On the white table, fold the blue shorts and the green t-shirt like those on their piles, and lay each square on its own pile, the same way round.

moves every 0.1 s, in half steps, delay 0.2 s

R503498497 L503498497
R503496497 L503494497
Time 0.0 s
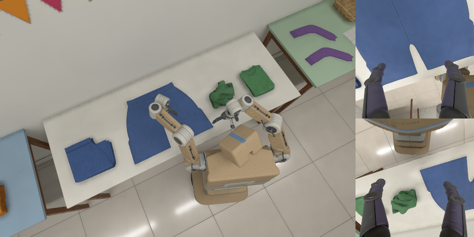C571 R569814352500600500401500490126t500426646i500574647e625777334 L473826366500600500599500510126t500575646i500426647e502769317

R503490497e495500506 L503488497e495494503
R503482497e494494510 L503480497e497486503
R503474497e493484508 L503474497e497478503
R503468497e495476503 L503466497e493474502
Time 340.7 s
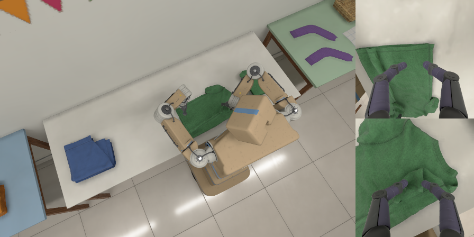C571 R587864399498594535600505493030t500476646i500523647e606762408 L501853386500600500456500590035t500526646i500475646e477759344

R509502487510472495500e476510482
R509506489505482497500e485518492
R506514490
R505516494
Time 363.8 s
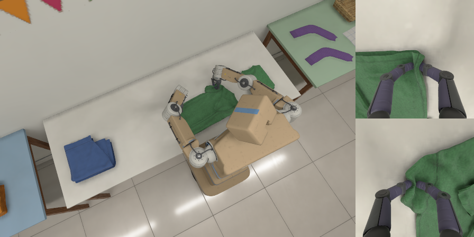C571 R566874445500600500543500410008t500485644i500510643e600784402 L495875398500600501457499590004t500512644i500492643e487775352

Rt500501500i500502502 Li500495503
Lt500504502i500494503
Rt500506498i500496500 Lt500502501i500497502
Rt500513495i500486494 L501502496t500493497i500510496
Rt500520490i500475487 Lt500484493i500522489
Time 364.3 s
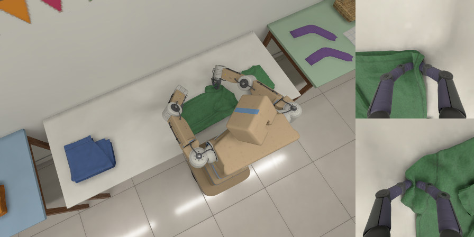C571 R566874445500600500543500410009t500485645i500510643e600784402 L495875398500600501457499590005t500512644i500491644e487775352

Rt500519490i500475486 Lt500480490i500526485
hold
R505500494 Li500526485
L502502494
hold
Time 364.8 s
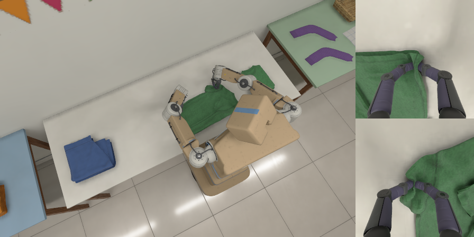C571 R566874445500600500543500410000t500490643i500506642e600784402 L495875398500600501457499590000t500510643i500493643e487775352

R504502495t500519490
hold
hold
hold
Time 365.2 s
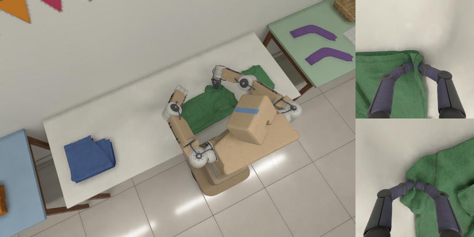C571 R566875445500600500543500410000t500490643i500506642e600784402 L495875398500600501457499590000t500510643i500493643e487775352

hold
R509490489503502503500 L504494493502500501500
R512476484506502502500 L505486491503500503500
R512464481506498502500i500475486 L506480490503500503500
R512460481507498504500 L505476488505500504500t500481490
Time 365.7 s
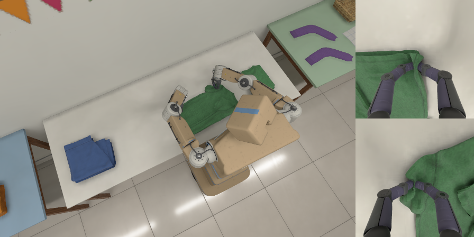C571 R566874444499600501542501409000t500490644i500506642e602783404 L496875398500600501457499590000t500510643i500493643e486775351

R513462479507500504500 L506478487506502502500
R513466477506500502500 L506480487506500502500
R511468475505500504500 L508480488506500502500
R511470478505500504500 L506480487506500502500
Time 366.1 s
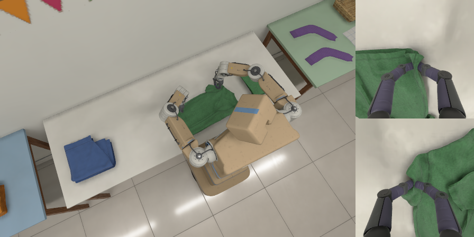C571 R568867441497600507543508410000t500490644i500506643e614773413 L497871396497600505457495590000t500510643i500493643e482771349

R513472477506500502500 L508482485506500502500
R513476474506500502500 L508484485506500502500
R513480474506500502500 L508486485506500502500
R514482475506500502500 L508486485506500502500
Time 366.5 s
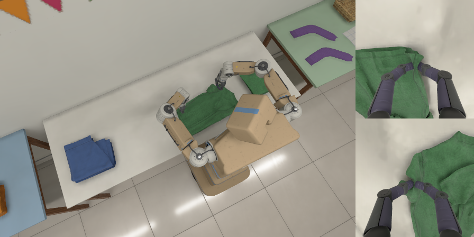C571 R570861437494599511543513410000t500490644i500506643e621768416 L498867394495599509457490590000t500510644i500493643e479769347

R513486477506500502500 L508490485506500502500
R513490474506500502500 L509492484506500502500
R513494474506500502500 L509494484505500504500
R513494474506500502500 L508494485505500504500
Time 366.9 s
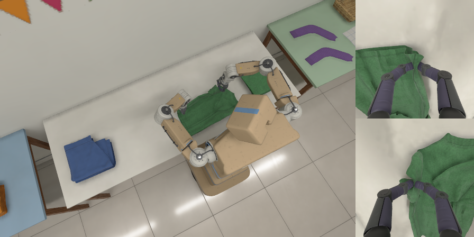C571 R572857432492598516542518411000t500490644i500506643e626766418 L499865391493599514458485589000t500510644i500493643e476767345

R514498475506500502500 L508498485506500502500
R513504477506500502500 L508500485506500502500
R511508475506500502500 L508502485506500502500
R511508475506500502500 L508502485506500502500
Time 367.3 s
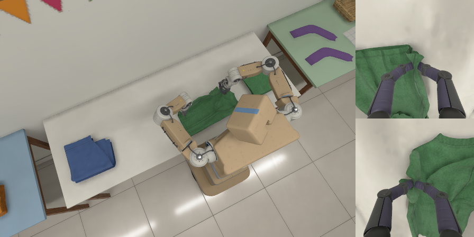C571 R575857427490597521542523412000t500490644i500506643e629765419 L501864388491598518458480589000t500510644i500493643e475767344

R513512477506500502500 L508506485506500502500
R511516478507500504500 L506508487506500502500
R510518480507500504500 L506510487506500502500
R510520480506500502500 L506510487506500502500
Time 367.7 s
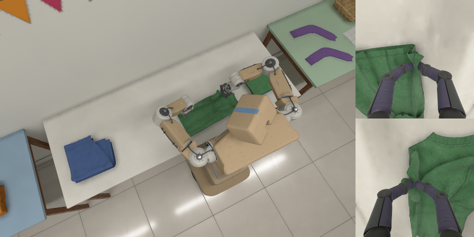C571 R577859422488596525541528413000t500490644i500506643e630767419 L502865386489597522458475588000t500510644i500493643e474768343

R510522482506500502500 L506510490507500504500
R509524484507500504500 L506512490507500504500
R508526485507500504500 L506514490506500502500
R506524487506500502500 L505512491506500502500
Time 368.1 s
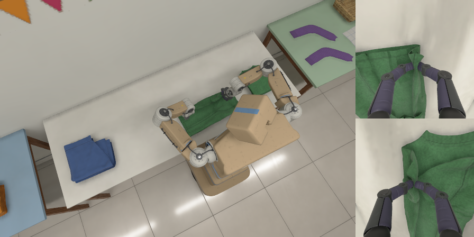C571 R579864419486594530540533415000t500490644i500506643e629771419 L503868384487596527459470586000t500510644i500493643e474770343

R504514490503500503500 L502506494
hold
hold
hold
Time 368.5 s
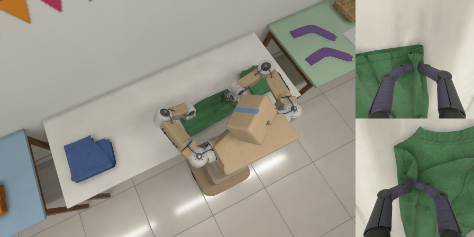C571 R580869416484593534540537416000t500490644i500506643e628776419 L504871382486594530460466585000t500510644i500493643e474773343

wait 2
R497496500
R496498502
hold
R501498498
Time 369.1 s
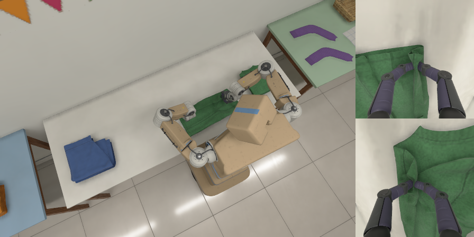C571 R580869417484593534540537416000t500490644i500506643e628776419 L504871382486594530460466585000t500510644i500493643e474773343

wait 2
R503496497
R504496493 L501498496
R505496491 L502496494
R504496490
R504496493498500499500t500515492i500480489 L503496497497500500500t500485492i500521488
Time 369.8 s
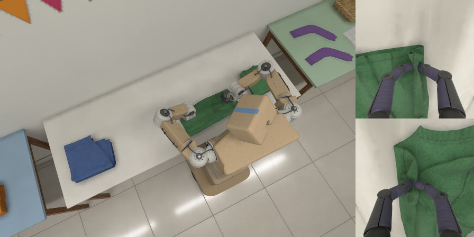C571 R580869416484593534540537416000t500490644i500506643e628776419 L504871382486594530460466585000t500510644i500493643e474773343

R502496494497500497500t500501498i500498498 L503496497496500499500t500500499i500503498
R503496497494500498500t500485502i500518504 L503496497494500498500t500516502i500483503
R503496497493500496500t500480502i500524504 L501496498494500498500t500520502i500477503
R501496498493500496500t500480502i500526504 L501494498494500498500t500520502i500475503
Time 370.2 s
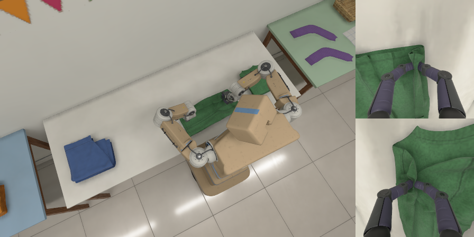C571 R580869415484593533540536416000t500489644i500506643e628776418 L504871381486595529459468586001t500510644i500493643e474772343

R500496497494498498500t500490501i500514501 L503494497493500496500t500510501i500486502
R501496496494500498500t500497500i500505500 L503496497493500496500t500503501i500495501
R501496496493500496500t500501500 L503496497494500498500
R501496496493500496500t500501500 L500496497494498498500t500499500
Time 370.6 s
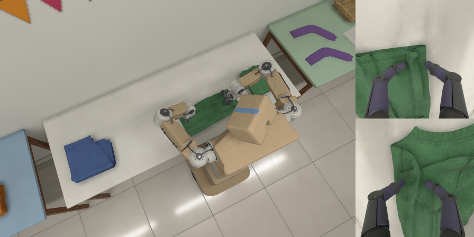C571 R581869415487595528541531414044t500469646i500530646e629775419 L504870381488596524459474587044t500531646i500471646e474772343

R503496497493500496500 L500496497494498498500
R503496497493500496500e502492501 L503496497493500496500
R501496496494500498500e496492499 L503496497493500496500
R502492494493500496500 L502492494493500496500
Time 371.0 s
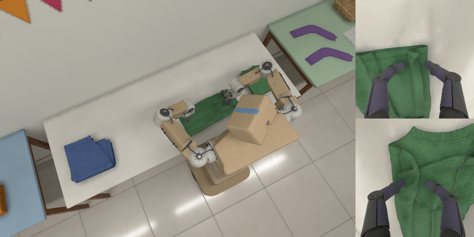C571 R581868414489597523542525413044t500469646i500531646e629774419 L504870381490598519457479588044t500531646i500470647e474771343

R505486491491500495500 L504486490493500496500
R508484488491500495500 L505480488493500496500
R508484485490500496500 L506480487493500496500
R506484487490500496500 L508482488491500498500e506486505
